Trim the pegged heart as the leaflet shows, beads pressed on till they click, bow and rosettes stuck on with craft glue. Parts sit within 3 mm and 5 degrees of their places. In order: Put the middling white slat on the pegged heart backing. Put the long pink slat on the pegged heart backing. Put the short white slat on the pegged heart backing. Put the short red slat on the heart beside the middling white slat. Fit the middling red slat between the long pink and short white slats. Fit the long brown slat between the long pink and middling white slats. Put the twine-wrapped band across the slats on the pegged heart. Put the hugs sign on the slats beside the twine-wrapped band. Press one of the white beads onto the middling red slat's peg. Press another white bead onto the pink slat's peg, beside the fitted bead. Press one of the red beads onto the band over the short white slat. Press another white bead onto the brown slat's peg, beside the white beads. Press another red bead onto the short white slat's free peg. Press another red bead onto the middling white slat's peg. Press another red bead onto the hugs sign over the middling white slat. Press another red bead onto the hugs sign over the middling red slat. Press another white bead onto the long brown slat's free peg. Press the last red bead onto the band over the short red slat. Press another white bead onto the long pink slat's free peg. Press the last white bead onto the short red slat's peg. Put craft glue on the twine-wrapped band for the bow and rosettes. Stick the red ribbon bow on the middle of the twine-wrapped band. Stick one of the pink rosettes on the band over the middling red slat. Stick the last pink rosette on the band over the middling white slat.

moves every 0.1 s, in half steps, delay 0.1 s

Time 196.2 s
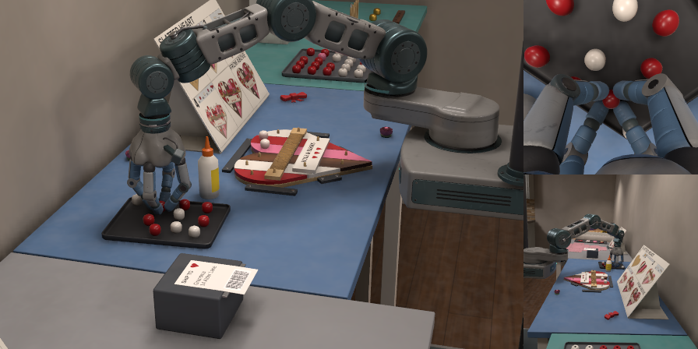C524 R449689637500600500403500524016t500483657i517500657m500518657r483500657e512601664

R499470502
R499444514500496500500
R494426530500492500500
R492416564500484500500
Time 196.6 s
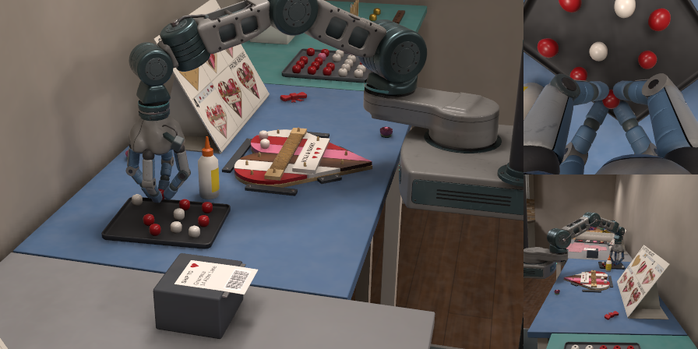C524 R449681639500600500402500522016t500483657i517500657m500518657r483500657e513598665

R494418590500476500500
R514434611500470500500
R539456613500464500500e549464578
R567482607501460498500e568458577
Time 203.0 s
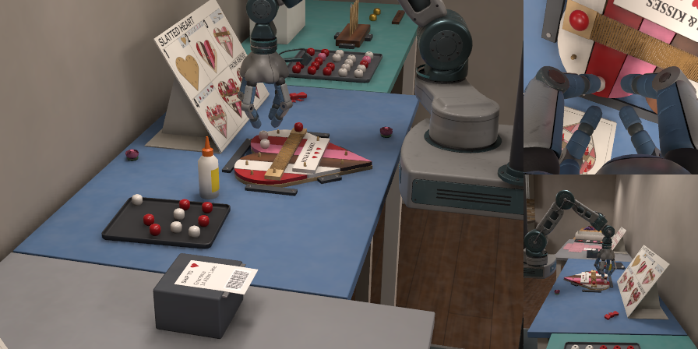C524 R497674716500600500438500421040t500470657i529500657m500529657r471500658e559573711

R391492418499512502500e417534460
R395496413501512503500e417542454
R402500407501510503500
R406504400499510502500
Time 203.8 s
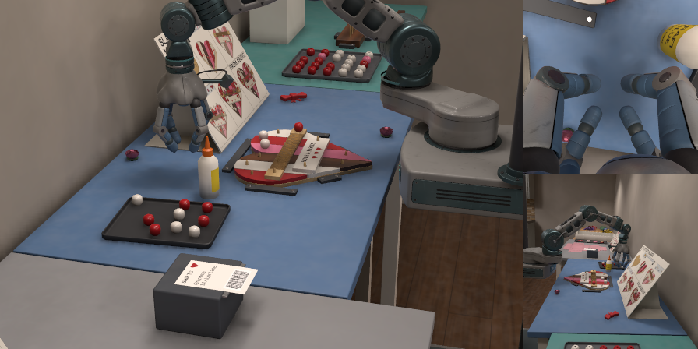C524 R456674678501600500426500433040t500470657i529500657m500529657r471500658e523589690

R431516386499510502500
R438514398499510502500
R449512413499508502500
R464508438499506502500
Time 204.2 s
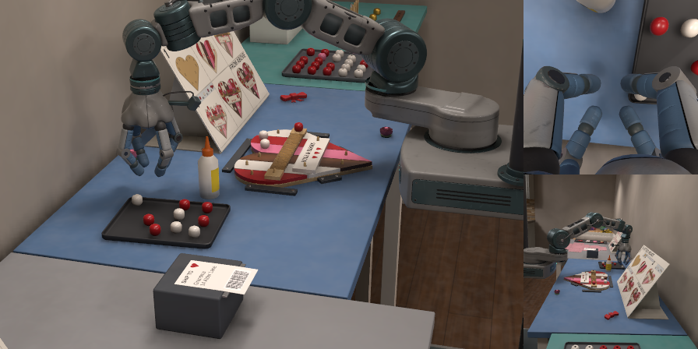C524 R441677655501600500421501439040t500470657i529500657m500529657r471500658e509599673

R478506463e481530471
R489502485
hold
hold
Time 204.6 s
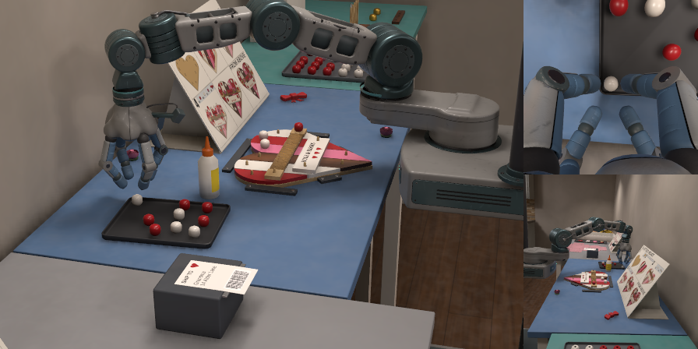C524 R436678645500600500419500441040t500470657i529500657m500529657r471500658e505605665

hold
hold
R501510498t500504500i495500500m500495500r506500500
R503520499
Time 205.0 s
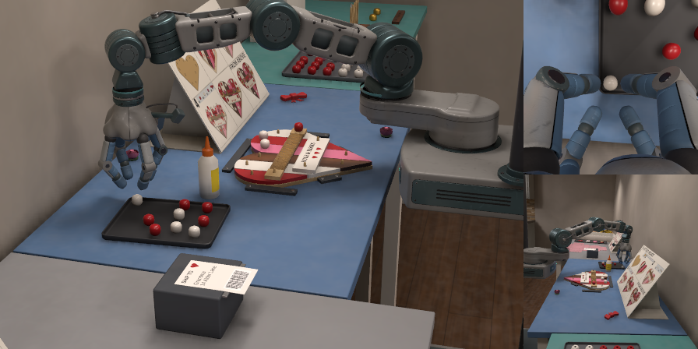C524 R436678645500600500420500441040t500471657i529500657m500529657r471500658e505605665

R503532499t500504500i495500500
R503536499t500501500i499500500m500499500r502500499
R501532498t500504499i494500498m500494498r506500498
R501522498t500502500i498500500m500498500r501500500
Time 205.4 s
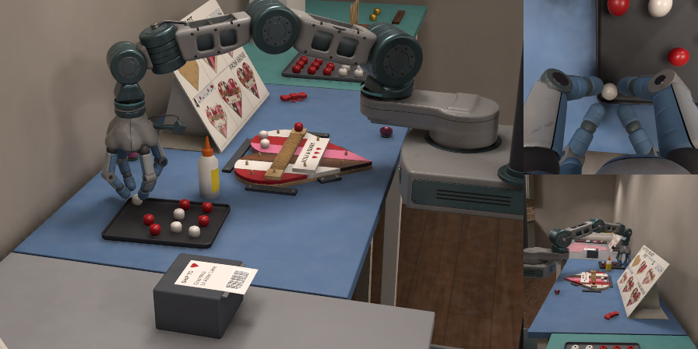C524 R436685645500600500420500441031t500475657i525500657m500525657r476500657e504607665

R509512488t500502499i495500498m500496498r505500498
R517504479t500499501i502500501m500502501r499500501
R516500483t500502500i496500499m500496499r504500499
Rt500505498i492500497m500492497r508500497
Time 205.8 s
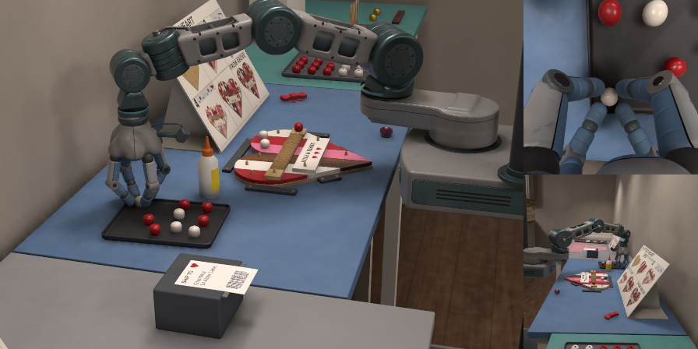C524 R438687642500600500420500441026t500476657i522500657m500522656r479500657e505607664

R499506502t500501500i501500501m500501501r498500501
R497510503
R499510502t500501501i505500502m500500502r495500502
R500504500t500503501i502500501
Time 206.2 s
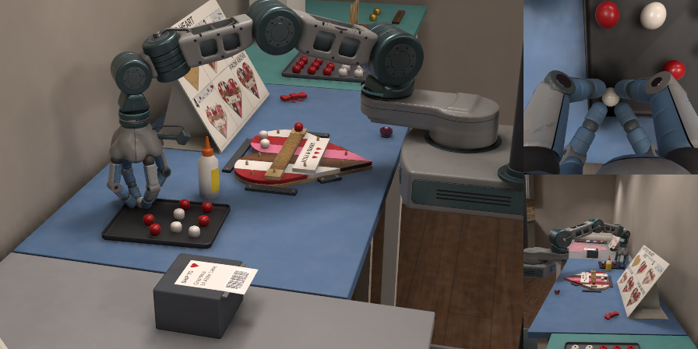C524 R438689642500600500420500441024t500478657i521500657m500521657r479500657e505607664

Rt500504500
Rt500504500m500496500
Rt500502499i497500499m500497499r503500499
Rt500504498i491500497m500492496r508500497
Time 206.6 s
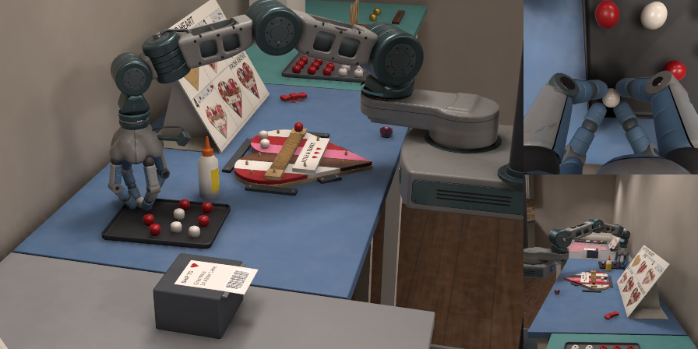C524 R438689642500600500420500441018t500481658i522500657m500519658r479500657e505608664

Rt500507496i487500494m500487493r513500494
Rt500508496m500487493
hold
hold
R500488500
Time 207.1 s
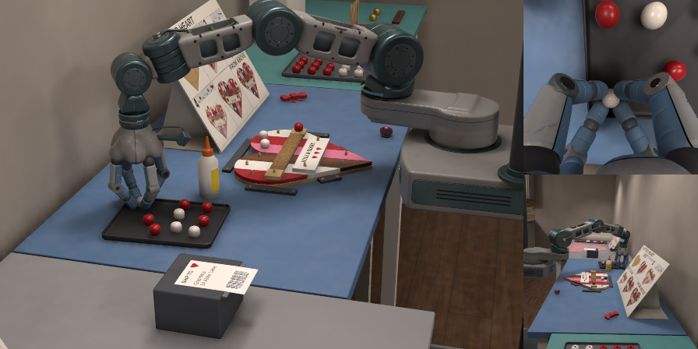C524 R438689642500600500420500441016t500482657i518500656m500517657r483500656e505608664

R501472503
R510456519
R520450540
R536462577e538458562
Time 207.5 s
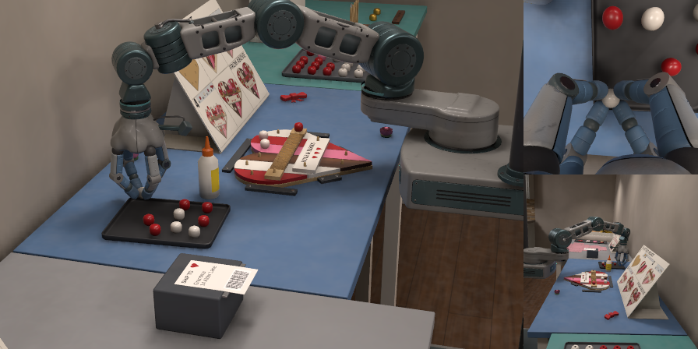C524 R439682644500600500420500441016t500482657i518500656m500517657r483500656e506604665

R551482604
R561494617
R568496615
R578496607501500498500
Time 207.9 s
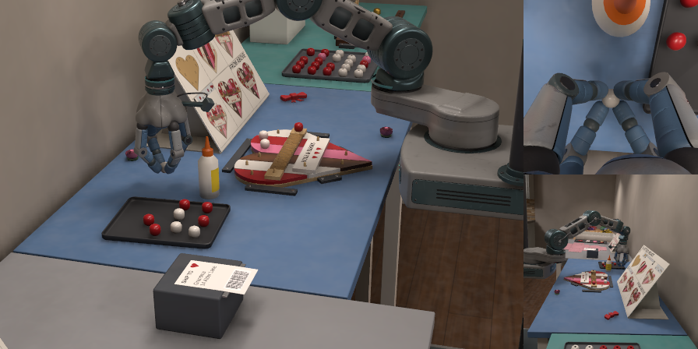C524 R450679665499600500420499441016t500482657i518500656m500517657r483500656e516595680

R588496598
R600496585
R608498574
R617500564
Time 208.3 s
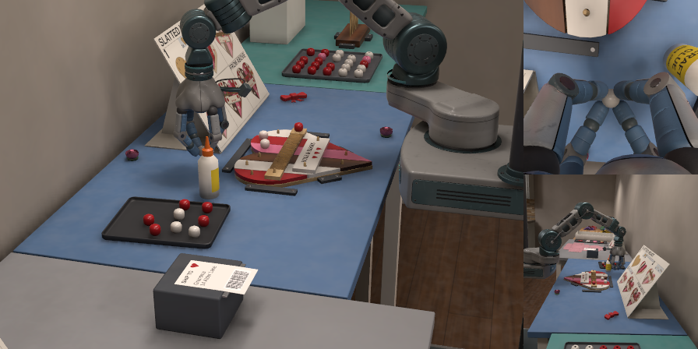C524 R470678685499600500419499441016t500482657i518500656m500517657r483500656e532584694

R618500556e592464539
R606500547
R587504537
R551514523
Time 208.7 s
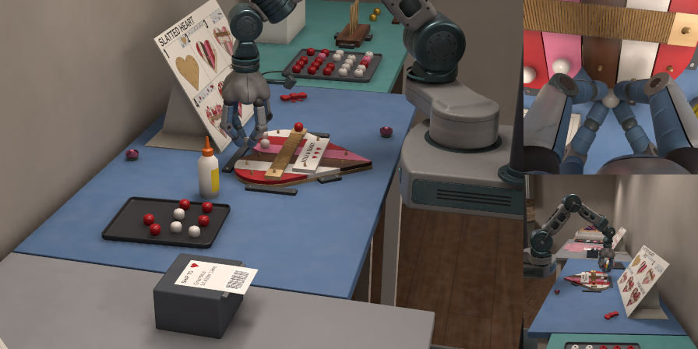C524 R493678696499600500419499441016t500482657i518500656m500517657r483500656e552575702

R520522508
R506518502
hold
hold
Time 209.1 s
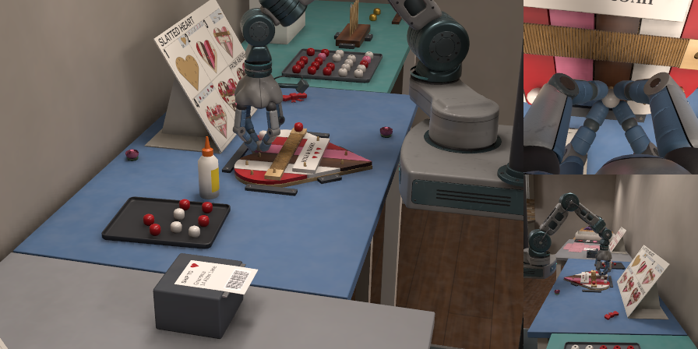C524 R498682698500600500419500441016t500482657i518500656m500517657r483500656e556574704

hold
hold
R498502499
R498504499
R498508499
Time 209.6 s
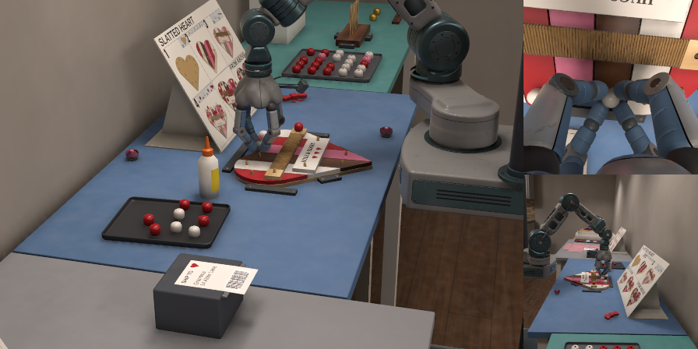C524 R498682698500600500419500441016t500482657i518500656m500517657r483500656e556574704

R500510500
R502510501
R502508501
R500506500
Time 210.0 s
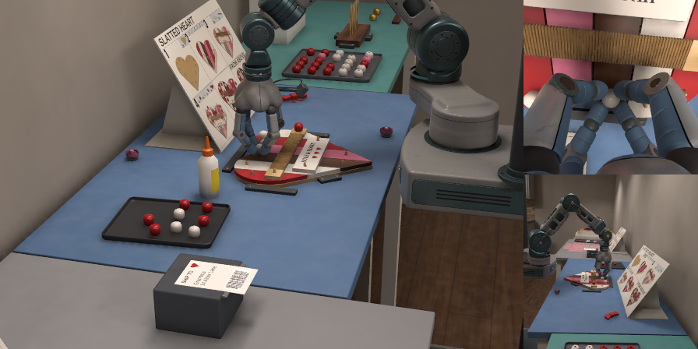C524 R498684698500600500419500441016t500482657i518500656m500517657r483500656e555575704

hold
Rm500487493r508500496
hold
hold
R502508501t500510494i487500493m500483490r512500494
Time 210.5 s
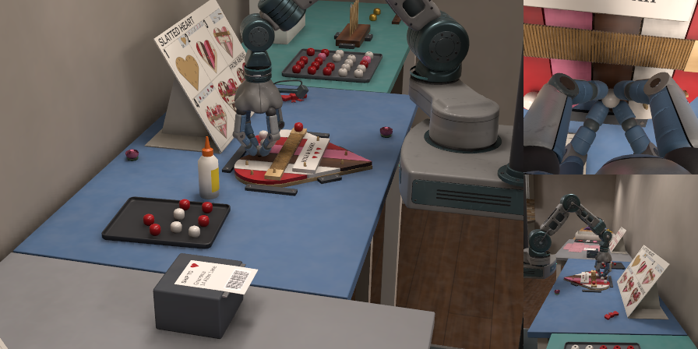C524 R497684698500600500419500441016t500482657i518500656m500517657r483500656e554575703

R502514501t500511494i486500492m500482490r513500493
R502514501r514500493
R502514501i486500493
R502514501
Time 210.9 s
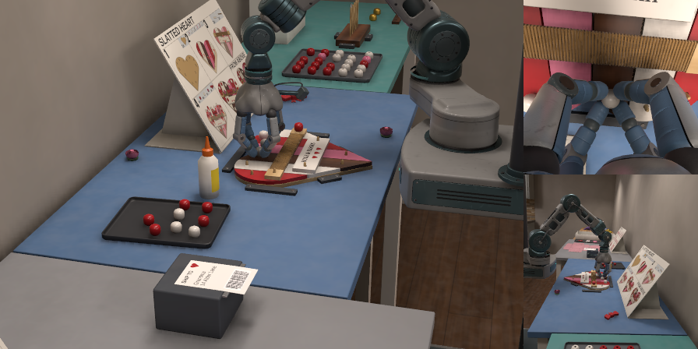C524 R498686698500600500419500441015t500483656i518500655m500516656r483500655e554576703

R502514501
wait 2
R502504501
R502498501t500508496i489500495m500486493r510500495
R502496501t500503499i496500499m500495498r503500499
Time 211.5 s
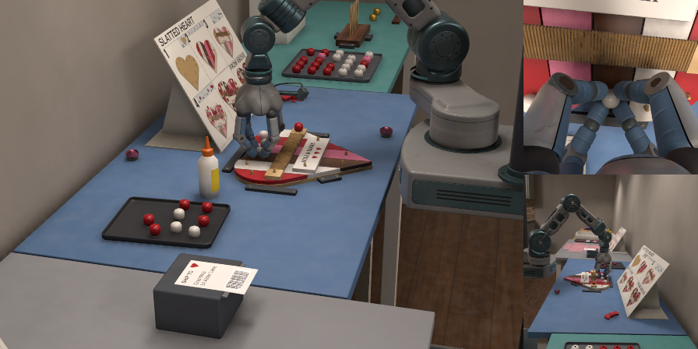C524 R497686698500600500419500441015t500483656i518500656m500517656r483500655e554576703

Rt500499500i501500500m500501500r499500500
Rt500497500i503500500m500503500r497500500
hold
hold
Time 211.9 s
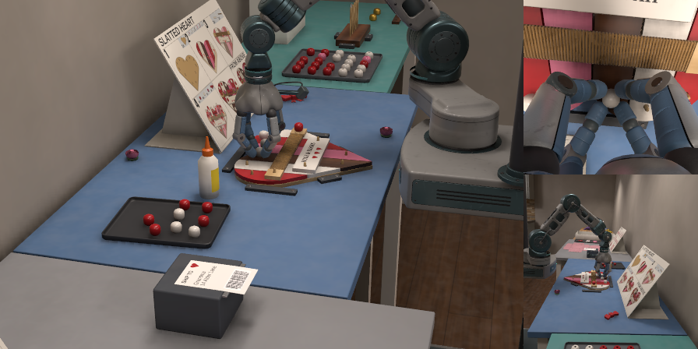C524 R498685698500600500419500441020t500480656i520500656m500520657r481500656e554575703

Ri500500499
hold
R500498500i499500500
R500488500
R496474499t500494500i505500501m500507500r494500500
R473462491500498500500t500493501i507500501m500508500r493500501
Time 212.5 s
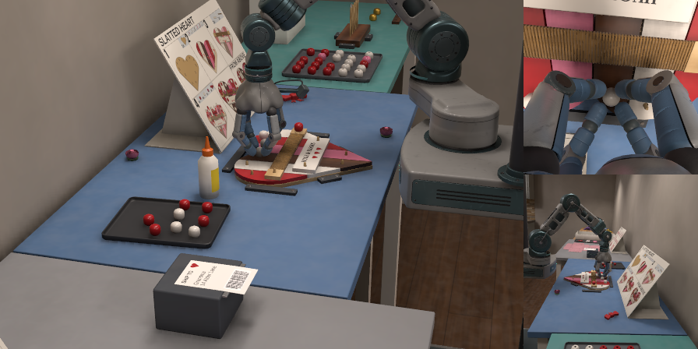C524 R498684698500600500419500441022t500479656i520500656m500520657r480500656e554575704

R447462481500496500500t500493501i508500501r492500501
R409476468500492500500t500496501m500505501r495500502
R385492458500488500500i503500501
R375500452500488500500r498500501
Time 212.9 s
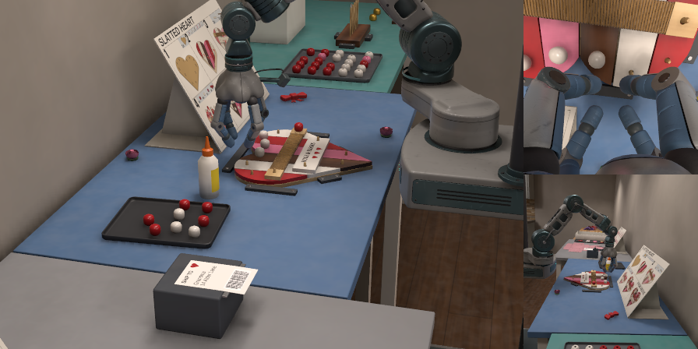C524 R484677693500600500422500437038t500472657i528500657m500528657r472500657e549576702

R374500448502488501500m500501500e404556460
R381500437501488503500i501500500e405562453
R391502422499486502500
R409504403499486502500
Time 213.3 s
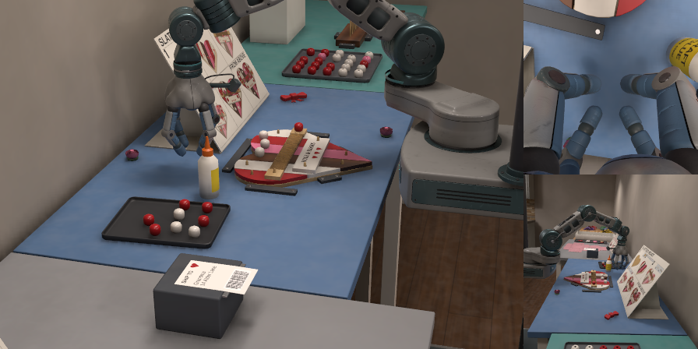C524 R459677681501600500428501431039t500471657i529500657m500529657r471500658e528587694

R429504386501486503500
R454502374501486503500
R474502367501486503500
R489502366499486502500
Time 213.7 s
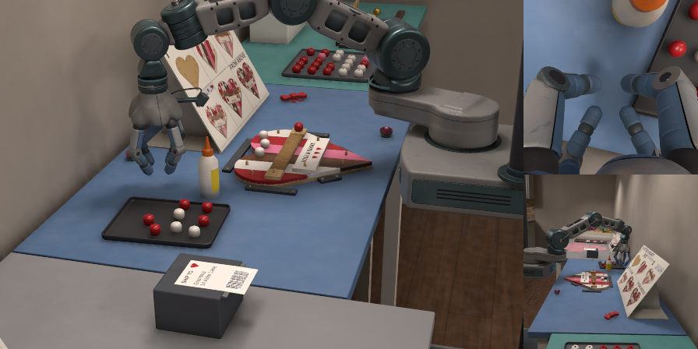C524 R445678657501600500436501424039t500471657i530500657m500529657r471500658e514596678

R497502367499488502500e488524422
R502502382499490502500
R501502399499492502500
R500502429500494500500
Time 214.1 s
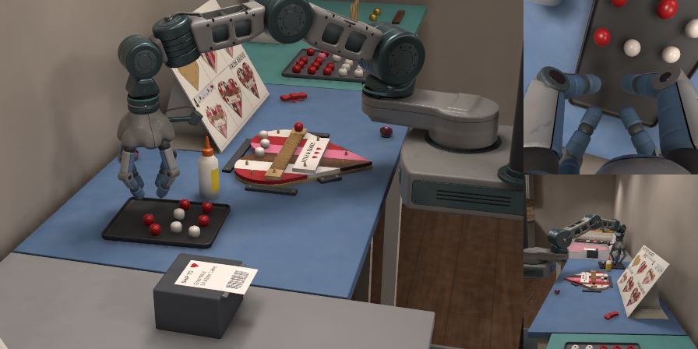C524 R445678631500600500442500418039t500471657i530500657m500529657r471500658e510601662

R500502457500496500500
R499500480
hold
hold
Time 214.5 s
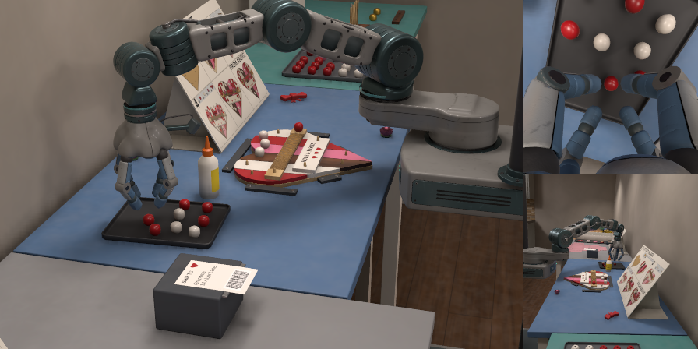C524 R445678623500600500444500417039t500471657i530500657m500529657r471500658e509603654

hold
R500512500t500504500i496500500m500495500r505500500
R500526500
R500538500i496500500
R500542500t500502499i497500499m500496499r504500499
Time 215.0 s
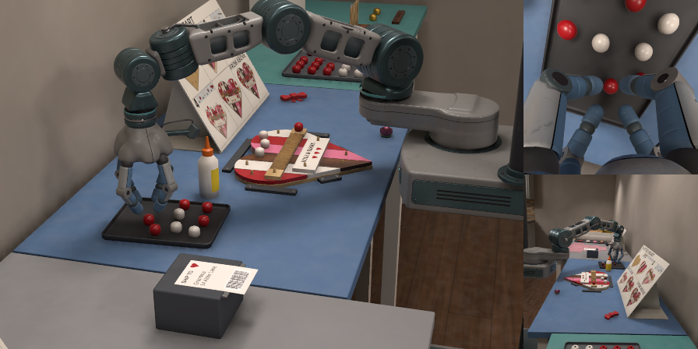C524 R444682623500600500444500417032t500474657i527500657m500526657r474500658e508604654

R500536500t500505498i492500497m500492497r508500497
R500526500t500501500i499500500m500500501r499500500
R500514500t500499501m500502501r498500501
hold
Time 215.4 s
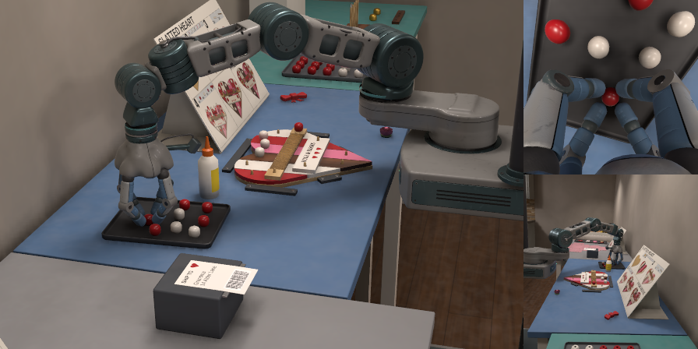C524 R444689623500600500444500417025t500477656i522500656m500522657r478500656e508607654

hold
Rt500504500i497500501m500495500r505500500
Rt500505500m500495500
Rt500505500i496500500m500495500r506500500
Rt500505500i495500500m500495500r505500500
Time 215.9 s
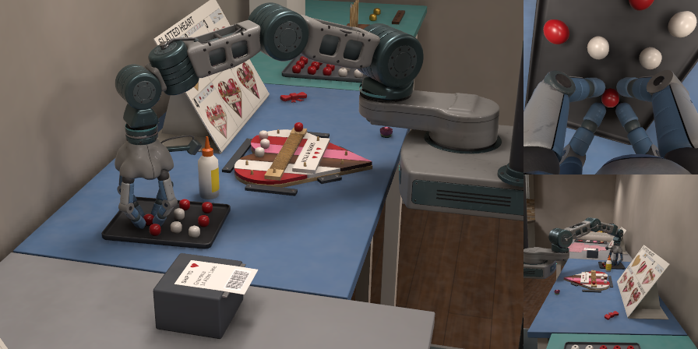C524 R444689623500600500444500417024t500479657i522500658m500521658r479500658e508607654

Rt500505500i495500500m500495500r505500500
Rt500501500i495500500m500497500r503500500
Rt500502499i496500498m500495498r505500498
Rt500506497i491500495m500490495r510500495
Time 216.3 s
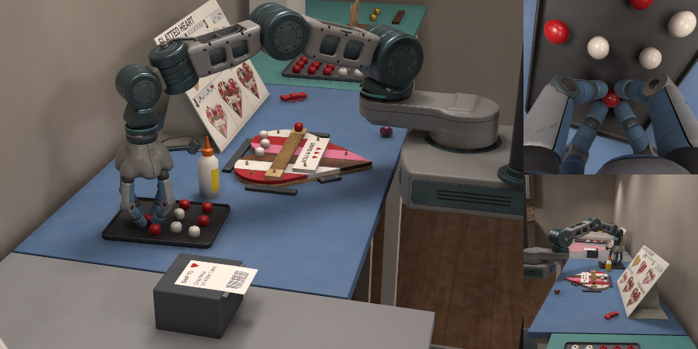C524 R444689623500600500444500417018t500481658i519500658m500519659r482500659e508607654

Rt500510495i487500492m500485492r515500492
Ri487500493
hold
Rt500508496
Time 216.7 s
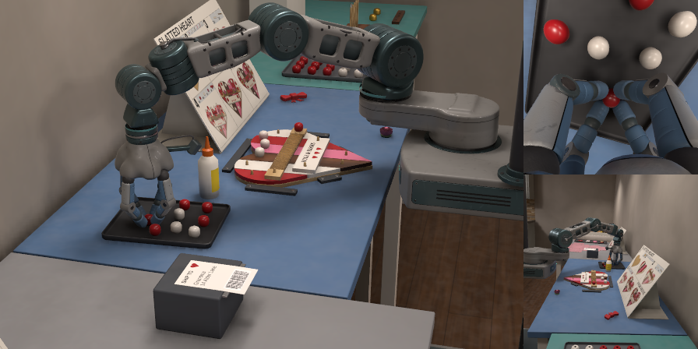C524 R444689623500600500444500417016t500483657i518500657m500517658r483500658e508607654

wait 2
R500486500
R500470504
R506448522500502500500e512472520
R514434546500504500500e522462541
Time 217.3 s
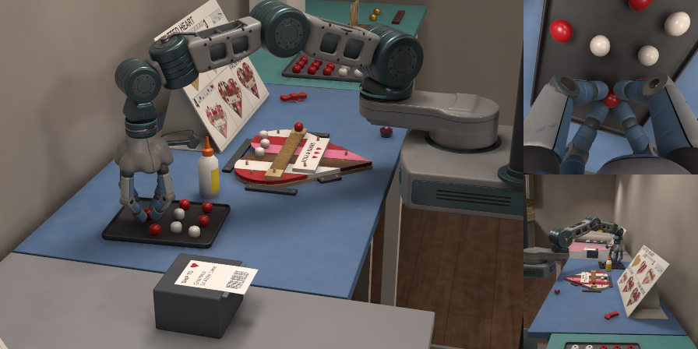C524 R445685624500600500444500417016t500483657i518500657m500517658r483500658e508606654

R525434583500510500500
R533446610500514500500
R538452625500516500500
R539452628501514498500
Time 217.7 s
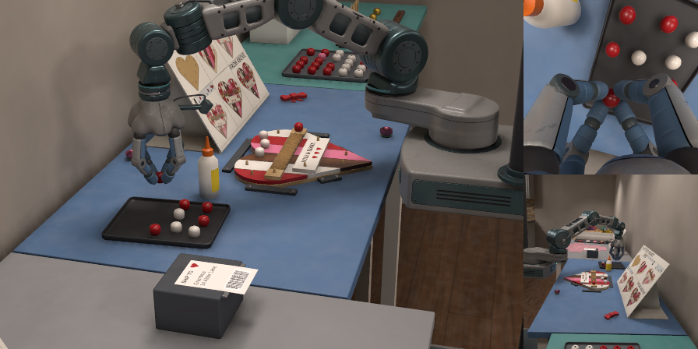C524 R450672642499600500438499422016t500483657i518500657m500517658r483500658e515595666

R541456628501514498500
R544462627499516497500e555462584
R553470627499516497500
R559478627501516498500
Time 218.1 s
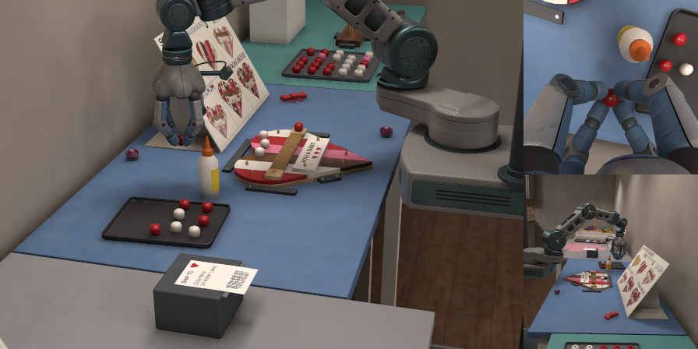C524 R459663668499600500429499429016t500483657i518500657m500517658r483500658e527585684

R565492623501516498500
R571502619501518498500
R577514615501516498500
R584524609500516500500
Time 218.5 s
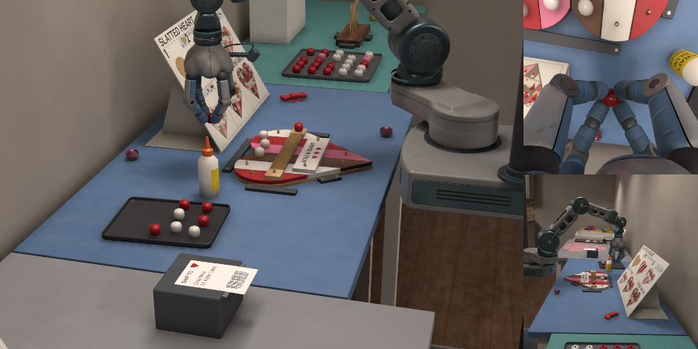C524 R473662694499600500421499438016t500483657i518500657m500517658r483500658e541577699

R586534603500516500500
R589540600501516498500e563492547
R590542598501516498500e562496544
R590544594500514500500e559496541
